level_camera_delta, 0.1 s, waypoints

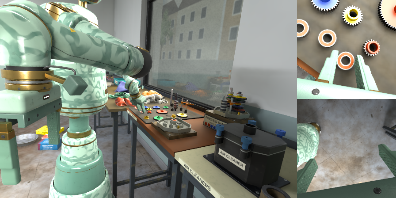R -193 172 270, 0 100 0, 4 0 -100, 110. L -28 317 1079, 32 87 38, 76 0 -65, 30. Base. Camera 338, 1 21 98, 100 -6 0

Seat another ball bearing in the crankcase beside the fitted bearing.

R500500500 L500493500500501500470 B500500499
